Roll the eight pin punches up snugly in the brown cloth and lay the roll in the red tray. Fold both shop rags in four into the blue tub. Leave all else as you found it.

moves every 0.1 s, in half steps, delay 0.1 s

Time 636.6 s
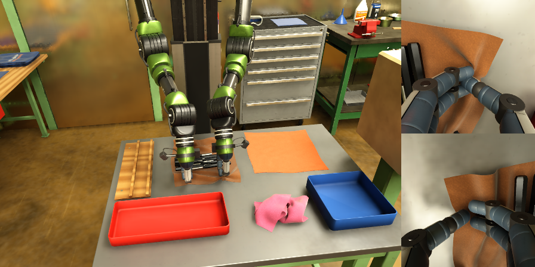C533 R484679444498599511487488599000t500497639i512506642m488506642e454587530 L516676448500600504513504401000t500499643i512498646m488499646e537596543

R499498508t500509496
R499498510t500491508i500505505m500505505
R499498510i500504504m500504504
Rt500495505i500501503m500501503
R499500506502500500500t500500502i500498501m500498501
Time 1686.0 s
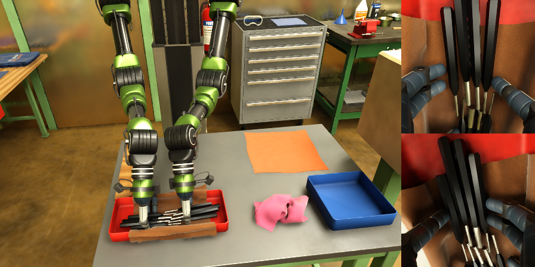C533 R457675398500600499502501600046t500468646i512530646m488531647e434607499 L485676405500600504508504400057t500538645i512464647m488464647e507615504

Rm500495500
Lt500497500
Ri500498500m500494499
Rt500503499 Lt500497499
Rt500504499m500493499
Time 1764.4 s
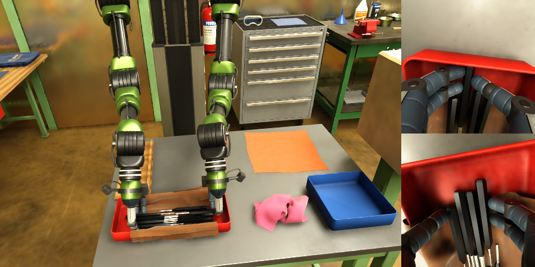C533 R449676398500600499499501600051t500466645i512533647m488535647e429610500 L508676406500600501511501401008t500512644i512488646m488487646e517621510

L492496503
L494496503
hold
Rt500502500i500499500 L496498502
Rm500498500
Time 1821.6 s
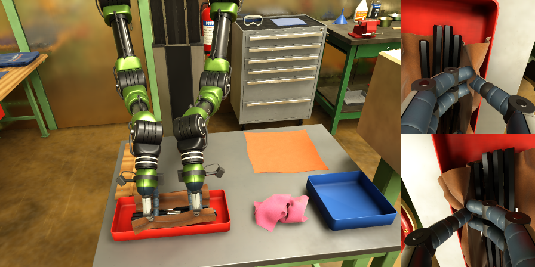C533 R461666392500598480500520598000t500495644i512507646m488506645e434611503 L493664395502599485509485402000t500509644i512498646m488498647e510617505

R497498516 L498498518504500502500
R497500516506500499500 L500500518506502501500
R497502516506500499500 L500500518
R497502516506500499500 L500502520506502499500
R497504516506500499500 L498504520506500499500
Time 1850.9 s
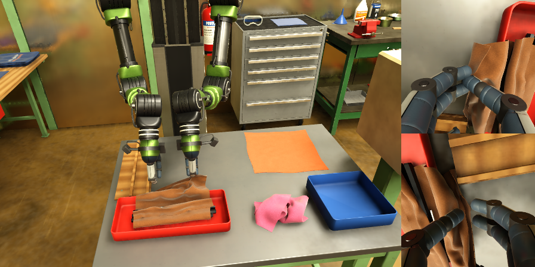C533 R459663429500600503498497600013t500484645i512514646m488514646e430627524 L489661432499600504509504401000t500502644i512496647m488496647e513630527

Rt500495500i500505500m500505500 L500480500
R498494502496500498500t500493500i500507500m500507500 L502480498
L502480498
R498494504t500496500i500505500m500505500 L502482498
R500496504498500500500t500496500i500504500m500505500 L500484500
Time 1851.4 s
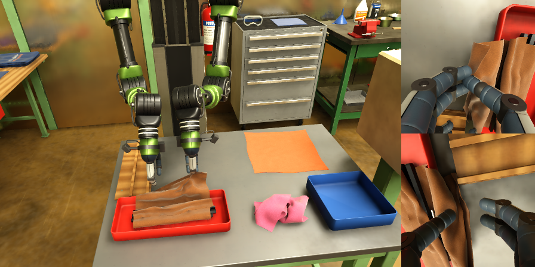C533 R459662429501600501498499600030t500475645i512523647m488523647e429627525 L490657431499600504509504401000t500502644i512496647m488496647e512629525

R500496504498500500500i500504500 L500488502
Ri500502500 L500490502
R500498502498500500500
hold
hold
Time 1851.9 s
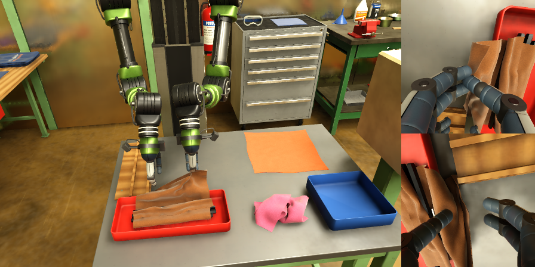C533 R459662429500600500498500600038t500472645i512527647m488527647e429628525 L490656431499600504509504401000t500502644i512496647m488496647e512629524

hold
hold
hold
L500500500
hold
hold
hold
hold
hold
hold
hold
hold
L500498502
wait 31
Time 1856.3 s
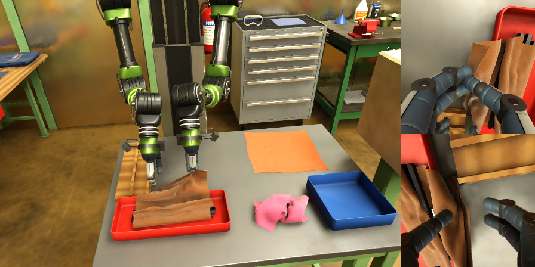C533 R459662429500600500498500600038t500472645i512527647m488527647e429628526 L490656430499600504509504401000t500502644i512496647m488496647e512629524

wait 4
R502500504500500498500
R504502504500500496500
R510504505499500494500t500504499i500496499m500496499
R515508507501500492500t500502500i500498500m500498500
R519510506501500492500t500506499i500495499m500495499
R521514508501500492500t500501501i500499501m500499501
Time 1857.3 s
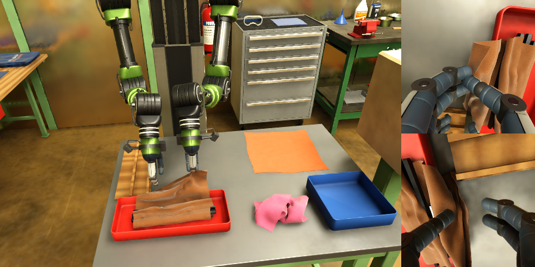C533 R461663430504600500498500600033t500474645i512525646m488525646e429628526 L490656430499600504509504401000t500502644i512496647m488496647e512629524

R521516508501500492500t500505499i500496499m500496499
R521516508501500492500t500498501i500501501m500501501
R517516507499500492500t500499500i500501500m500500501
R512514505499500494500t500498501m500501501
R506516503
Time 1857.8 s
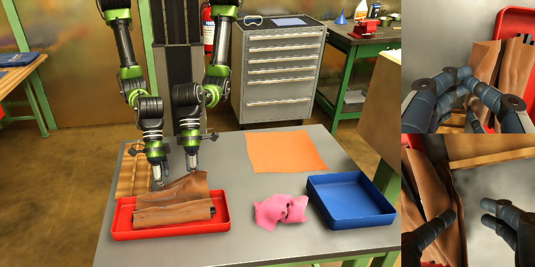C533 R465666431509600501498499600030t500476645i512523647m488524647e429629527 L490656430499600504509504401000t500502644i512496647m488496647e512629524

R502516502502500498500
R500518502
R500518500
R500518500
R500518502
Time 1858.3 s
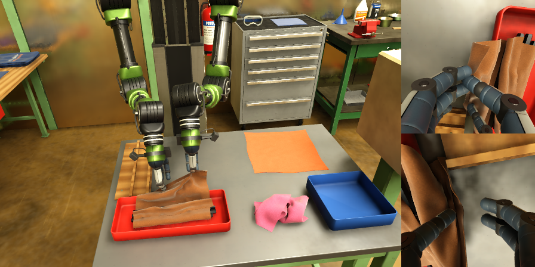C533 R465670431510599502498498600031t500475646i512524646m488524647e429629527 L490656430499600504509504401000t500502644i512496647m488496647e512629524

R498520502
R498518502502500500500
R500516502
R500514502
R500510502
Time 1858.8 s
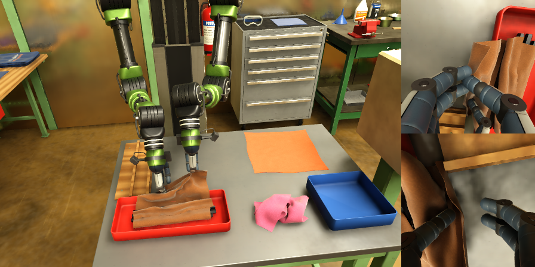C533 R465674431510599503498497600031t500475646i512524646m488524647e429629527 L490656430499600504509504401000t500502644i512496647m488496647e512629524

R500508502t500502500i500498500m500498499
Rt500505498i500497499m500495498
R500500500t500503500i500497500m500496500
R500498498t500504499i500498500m500497500
R500498498t500509497i500493498m500493498
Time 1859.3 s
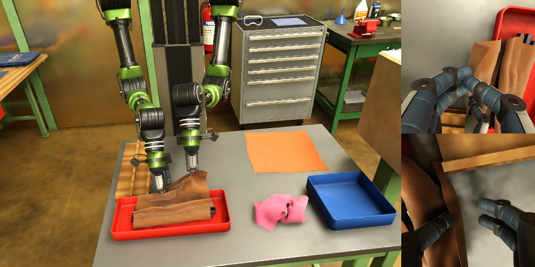C533 R465675431510599503498497600024t500479645i512521646m488520646e429629528 L490656430499600504509504401000t500502644i512496647m488496647e512629524

R500498498t500500501i500499500m500499500
Rt500504499i500496499m500496499
R500498498t500499502i500500501m500500501
Rt500502501i500498501m500497501
R500498498t500502501i500498501
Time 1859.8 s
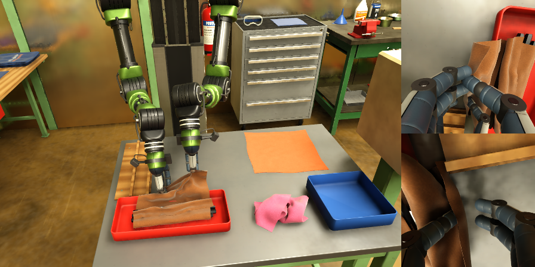C533 R465675430510599503498497600016t500484645i512517646m488516646e429629527 L490656430499600504509504401000t500502644i512496647m488496647e512629524

R500496498t500504500i500496500m500496500
R500494498t500504500i500496500m500495500
R500494498t500504500i500496500m500495500
Rt500504500i500496500m500495500
Rt500504500i500496500m500495500
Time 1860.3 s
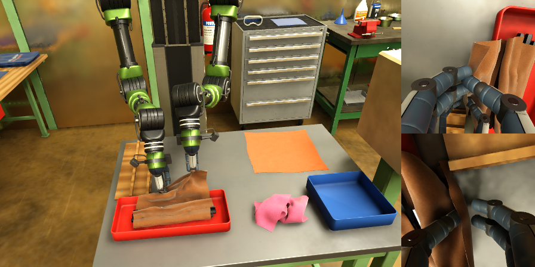C533 R465674429510599503498497600005t500489645i512512646m488510647e429628526 L490656430499600504509504401000t500502644i512496647m488496647e512629524

Rt500504500i500496500m500495500
Rt500504500i500496500m500495500
Rt500504500i500496500m500495500
Rt500505500i500495500m500495500
Rt500505500i500495500
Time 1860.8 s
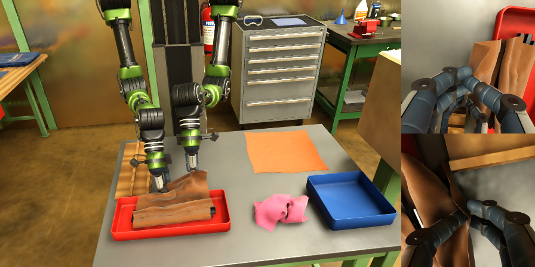C533 R465674429510599503498497600000t500493646i512507647m488505648e429628526 L490656430499600504509504401000t500502644i512496647m488496647e512629524

Rt500505499i500495500
Rt500505498i500497499m500494498
Rt500514493i500490495m500486494
Rt500522487i500483491m500480490
Rt500526484i500481489m500478487
Ri500481490m500478488
hold
R500496502
R498494502
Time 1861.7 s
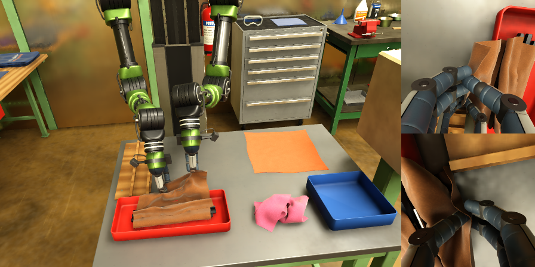C533 R465674429510599503498497600000t500495646i512504646m488503648e429628526 L490656430499600504509504401000t500502644i512496647m488496647e512629524

R496488500
R494482501
R492478501
R492474501
R492472501
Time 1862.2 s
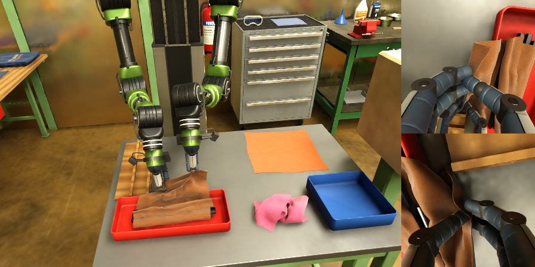C533 R465672429510599503498497600000t500495646i512504646m488503648e429628526 L490656430499600504509504401000t500502644i512496647m488496647e512629524

R492472501
R492476501
R494482501
R496488500
hold
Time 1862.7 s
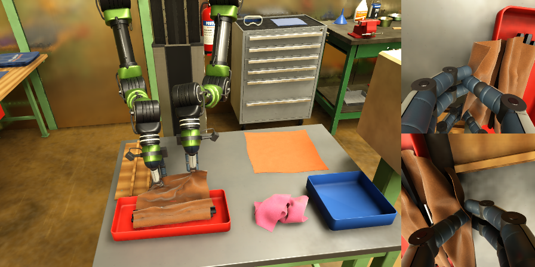C533 R463667429510599503498497600000t500495646i512504646m488503648e429628525 L490656430499600504509504401000t500501644i512496647m488496647e512629524

hold
hold
hold
hold
hold
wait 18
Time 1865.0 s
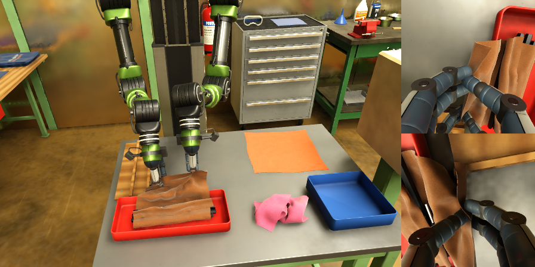C533 R463667429510599503498497600000t500495646i512504646m488503648e429628525 L490656430499600504509504401000t500501644i512496647m488496647e512629524

hold
hold
hold
hold
hold
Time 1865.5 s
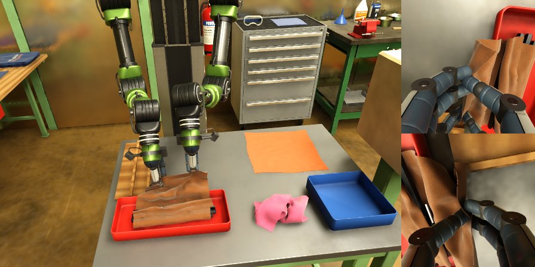C533 R463667429510599503498497600000t500495646i512504646m488503648e429628525 L490656430499600504509504401000t500501644i512496647m488498646e512629524

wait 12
R500494502 L500496500498500498500
R498488500 L500494498
R497480494498500502500 L500490496
R497474490 L501486492498500500500
R497466486498500504500 L501482490498500500500
R495462484 L503480486
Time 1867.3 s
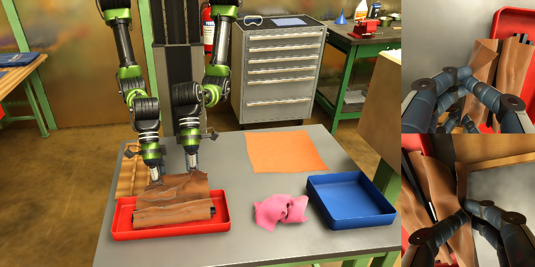C533 R463664428510600502498498600000t500495646i512504646m488503648e429627524 L490654429500600503509503400000t500501644i512496647m488498646e512628523

R494458482498500504500 L503478484498500500500
R494458480 L502478482498500500500
R494460478498500504500 L502480480496500500500
R494464476 L502482478
R496472476498500504500 L502486478
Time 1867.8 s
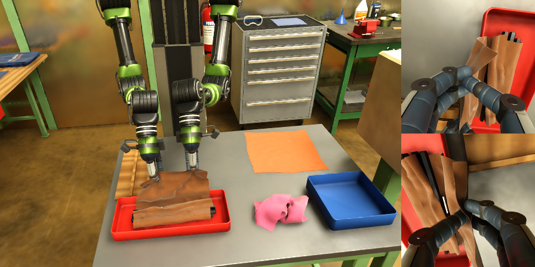C533 R462657424507600502498498600000t500495646i512504646m488503648e430625520 L490650425500600501509501400000t500500644i512495647m488498646e511627520

R498478476 L502490478498500500500
R498488478496500502500 L502492478496500500500i500520489
R498492478494500503500 L502496478494500499500
R500496476492500503500 L502498478
R500498474490500503500 L502498476494500499500
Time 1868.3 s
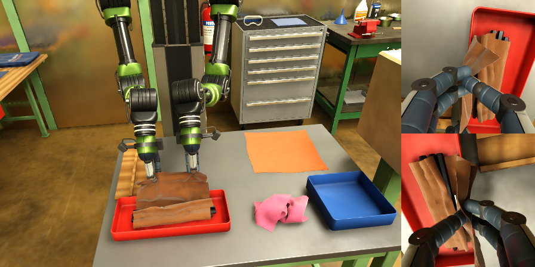C533 R461653418505600500498500600000t500495646i512504646m488503648e431622515 L491649420500600499509499400000t500500644i512495647m488498646e511625517

R502498472490502503500 L502500472494500501500
R501498470490502503500 L502500472494500501500
R501498470492502503500 L501502470494500501500
R501498470492500503500 L503502470494500499500
R501500470492500503500 L503502470494500499500
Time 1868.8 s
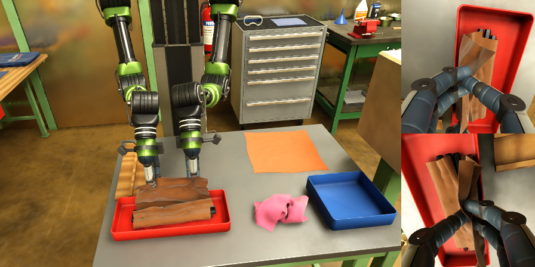C533 R461653412503600494499506600000t500496646i512504646m488503648e432620513 L491649414500600495509495401000t500500644i512495647m488498646e511623514

R501498470492500503500 L501502470494500499500
R503500470492502503500 L501502470494500501500
R504500472492502503500 L501502470494500501500
R504500474492502503500 L503502470494500501500
R502500474490500501500 L502502472494500499500
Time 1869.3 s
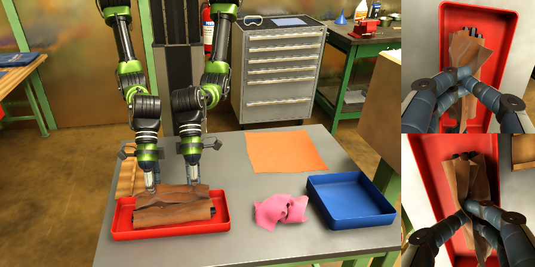C533 R462654406501599489499511599000t500496646i512504646m488503648e433617510 L492650408501600492509492401000t500500644i512495647m488498646e511621511

R502502476492500501500 L502504474494500499500
R500504476492500501500 L502508476494500499500
R500506476492500501500 L502510474494500501500
R502508474 L504514474494500501500
R502512474494500501500 L504516472494500501500
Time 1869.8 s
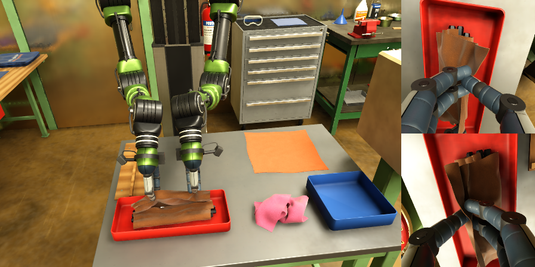C533 R462655400500599484499516599000t500496646i512504646m488503648e434615508 L492652402501599488509488401000t500500644i512495647m488498646e510619508

R504514474494500499500 L504520474494500499500
R502518476492500499500 L504522474
R502518476492500499500 L502522474494500499500
R502518478492500501500 L502522474
R502520478492500501500 L502522476494500501500
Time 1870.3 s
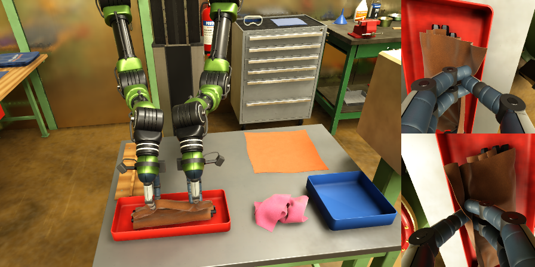C533 R463658394501598480499520598000t500496646i512504646m488503648e435613505 L493656396502599485509485402000t500500644i512495647m488498646e510617506

R502518480 L502522478494500501500
R502518482494500501500 L502520480
R501514486494500499500 L501518484494500499500
R501512490492500499500 L501514486
R499510492 L501512492494500499500
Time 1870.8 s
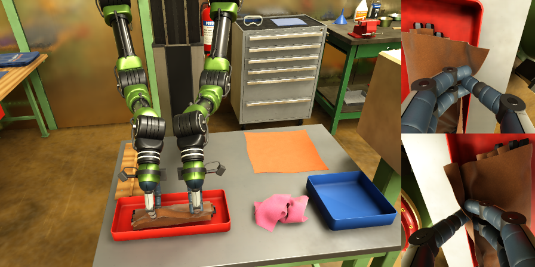C533 R463662390501597476499524597000t500496646i512504646m488503648e435611503 L493661391502598482509482402000t500500644i512495647m488498646e510615503

R500506496492500501500 L499508494
R500502498 L500504498496500500500
L500500500
L500498502
hold
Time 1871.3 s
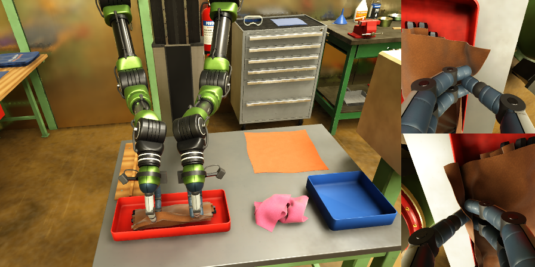C533 R463663389501596472499528596000t500496646i512504646m488503648e435611504 L493662390502598479509479403000t500500644i512495647m488498646e510615503

hold
hold
hold
hold
hold
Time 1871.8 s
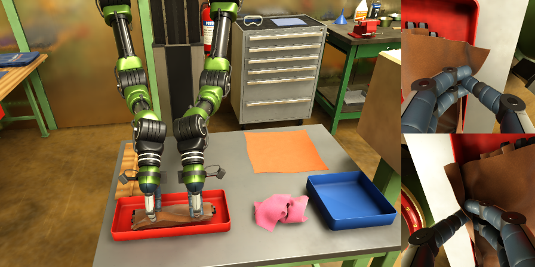C533 R463663389501596472499528596000t500496646i512504646m488503648e435611504 L494662390502598479509479403000t500500644i512495647m488498646e510615503

hold
hold
hold
hold
hold
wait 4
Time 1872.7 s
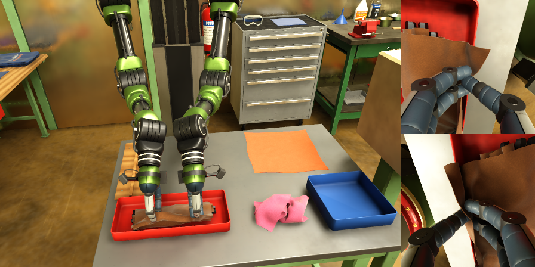C533 R463663389501596472499528596000t500496646i512504646m488503648e435611504 L493662390502598479509479403000t500500644i512495647m488498646e510615503

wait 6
R500500500 L500500500
R500502498498500500500 L500502498
R499504494496500500500 L501506492
R499506490 L503508490
R501508488496500498500 L503512486
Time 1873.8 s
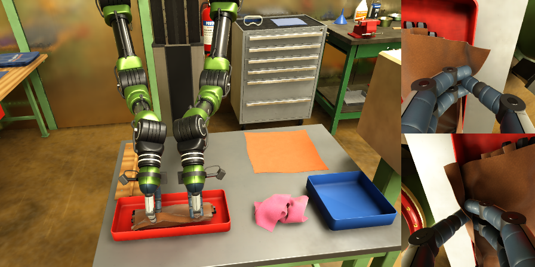C533 R463664388500596471499529596000t500496646i512504646m488503648e435611503 L494663389502598479509479403000t500500644i512495647m488498646e510614503

R501508486494500499500 L503512484
R501508486 L503510484
R501506486494500501500 L503508486
R499504488494500501500 L503506486
R499504490 L503504488498502500500
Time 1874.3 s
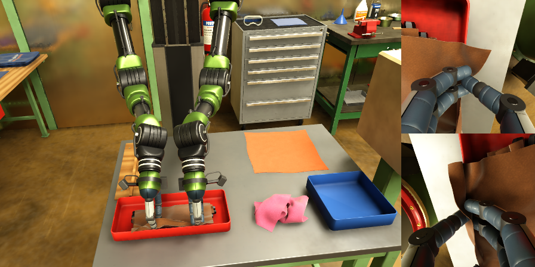C533 R464666385501595469499531595000t500496646i512504646m488503648e436609501 L494665386502598479509479403000t500500644i512495647m488498646e510611499

R499502490496500500500 L501502488
R499500490496500500500 L501502490496500498500
R499498490 L501500490
R499500492496500498500 L501500492
R499500492496500498500 L501500494498500500500
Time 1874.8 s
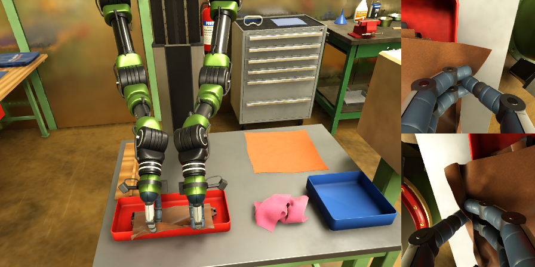C533 R464667382500594466499534594000t500496646i512504646m488503648e436607500 L494666383502598478509478403000t500500644i512495648m488498646e510609497

R500500496496500500500 L501500494496500500500
R500498496494500501500 L502500496
L502500498
hold
hold
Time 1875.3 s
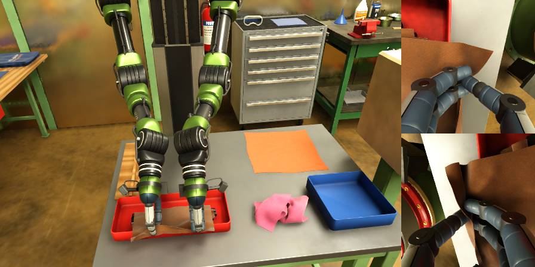C533 R464667380501593463499537593000t500496646i512504646m488503648e437606499 L495667381502597476509476403000t500500644i512495648m488498646e510608496

hold
hold
hold
R498496502t500523486i500482491m500479489 L500496502502500500500
R498494500t500516491i500489494m500486492 L500496502504500500500t500487492i500515492m500511494
R500490498t500501497i500501498m500500497 L500494502506500499500t500504499i500500497m500496499
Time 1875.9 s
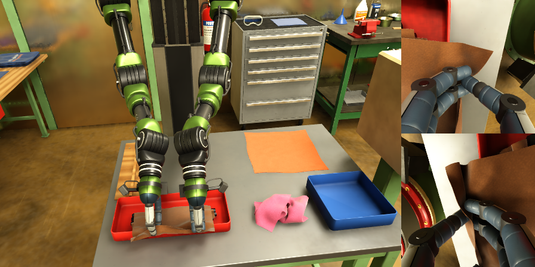C533 R464667380501593463499537593000t500496646i512504646m488503648e437606499 L495667381502597477509476403000t500500644i512495648m488498646e510608496

R500486498t500490500i500509500m500510499 L500494502506500499500t500507502i500499499m500496501
R500482498502500500500t500488501i500510501m500511499 L500492502506500501500t500517503i500489500m500487501
R500480500t500493501i500506501m500506500 L500490502506500501500t500512503i500494500m500494501
R500478502t500493500i500507500m500507500 L500484504t500515501i500488500m500489501
R501476506504500500500t500496500i500504500m500504500 L501480506t500503500i500497500m500496500
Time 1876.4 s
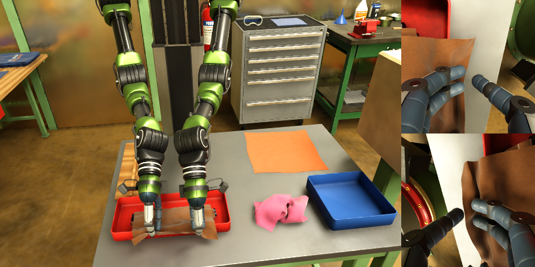C533 R464664379501593463499537593010t500486646i512513647m488513647e437605498 L495666381502598481509481402009t500515646i512488647m488489647e510605494

R499474508504500500500t500494500i500506500m500507500 L499474508498500500500t500506500i500493500m500492500
R497472512506500499500m500504500 L499470510t500502500i500497500m500496500
R495476514506500499500t500494500i500506500m500506500 L497472512t500506500i500493500m500493500
R495480516506500499500t500496500i500504500m500504500 L499478514498500500500t500502500i500497500m500497500
R495488516510500499500t500495500i500505500m500505500 L497484514502500500500t500505500i500494500m500494500
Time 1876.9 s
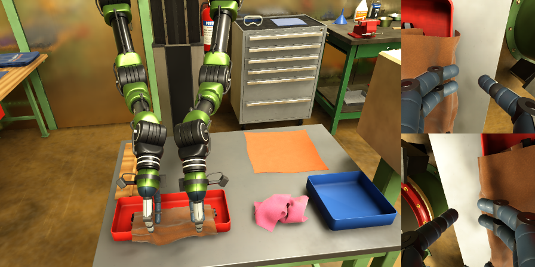C533 R464660381501594466499534594026t500478646i512521646m488521647e436606499 L495661382502598480509480402026t500523646i512479647m488479647e510607495

R495492516514500501500i500504500m500504500 L499490516508500499500t500503500i500497500m500497500
R495496516520500500500t500495500i500505500m500505500 L498496518512502501500t500505500i500494500m500494500
R496498518522500500500 L498498520514500501500t500503500i500497500m500497500
R496498520522500500500t500495500i500505500m500505500 L498498524516500503500t500505500i500495500m500495500
R496500524520500500500 L496498526516500501500t500503500i500497500m500497500
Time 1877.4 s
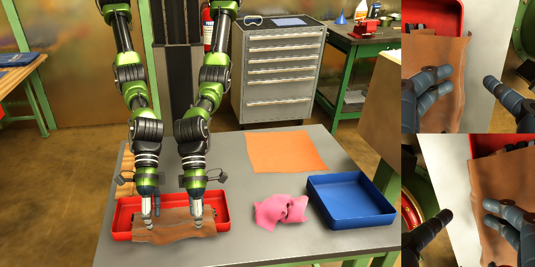C533 R463659384501597477499523597039t500471646i512527647m488527647e436604497 L494660385501599486509486401038t500528646i512473647m488473647e510607496

R494500527520500500500t500496500i500505500m500505500 L496498528516500501500t500505500i500495500m500495500
R494500527520500500500t500497500 L497498530516500501500t500502500i500497500m500497500
R494500527522500500500t500496500i500505500m500504500 L497498530516500503500t500505500i500495500m500495500
R494502527522500500500t500496500m500503500 L497500530516500503500t500503500i500497500m500497500
R494502527522500500500t500495500i500505500m500505500 L497500530516500503500t500505500i500495500m500495500
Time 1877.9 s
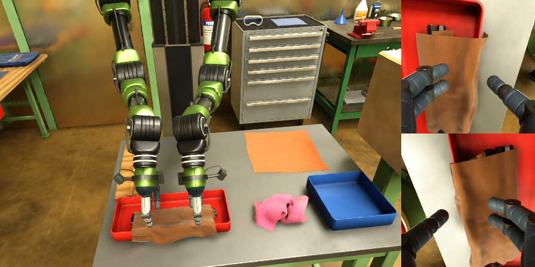C533 R462660389501600491499509600050t500466646i512534647m488533647e436601495 L494660390500600497509497400050t500534646i512467647m488467647e510607495

R494502527520500500500 L497502530516500501500i500497500m500497500
R494502529518500500500t500496500i500504500m500505500 L497502532514500501500t500505500i500495500m500495500
R495504531516500501500t500496500i500504500m500504500 L495502535510500501500i500497500
R495504533512500501500t500496500i500504500m500504500 L495504537510502501500t500504500i500495500m500495500
R495506535510500499500t500496500i500504500m500504500 L495506539508502501500
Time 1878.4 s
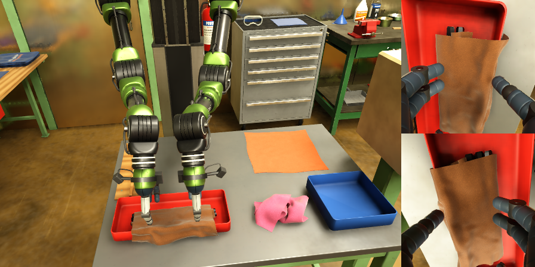C533 R461661394500600504499496600063t500460646i512539647m488539647e436598493 L493661396499600507509507401061t500540646i512462647m488462647e510607495

R495508537510500499500t500496500i500504500m500504500 L497508538510502501500t500504500i500495500m500495500
R495510537510500499500t500496500i500504500m500504500 L498510540t500504500
R495510533512500501500t500496500i500504500m500504500 L495508537508500499500t500505500i500496500m500496500
R495510533512500501500t500496500i500504500m500504500 L495510537510500499500t500504500i500496500m500496500
R494510529512500501500t500497500i500504500 L497508532510500501500t500504500i500496500m500496500
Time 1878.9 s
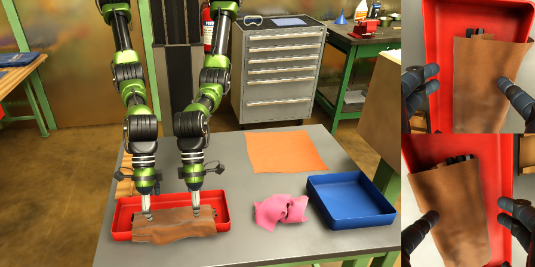C533 R461663400500599511499489599074t500454646i512545647m488545647e435602495 L492663404499599512508512401073t500546646i512456647m488456647e510611499

R496508526510500499500t500496500i500504500m500504500 L498508528510502501500t500505500i500495500m500495500
R498506520510500499500i500503500 L498504522508502501500
R497502516510500499500m500503500 L500504518508502501500t500502499
R499500510
Ri500501500 L499500506504500500500
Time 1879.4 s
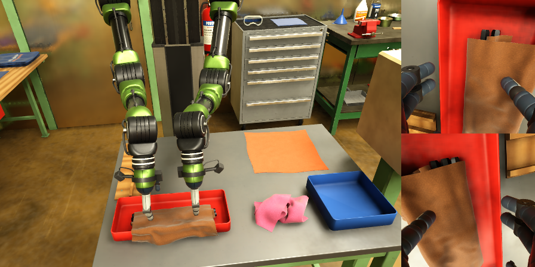C533 R460665405500598519499481598083t500449646i512549647m488549647e435602495 L492664408498598518507519402083t500551646i512451647m488451647e510612500

hold
hold
hold
R499498506t500498500i500502500m500502500 L499498506t500502500i500498499m500498499
R499498510t500497500i500503500m500503500 L499498510t500503500i500497499m500497499
R497500516 L499500516i500497500m500497500
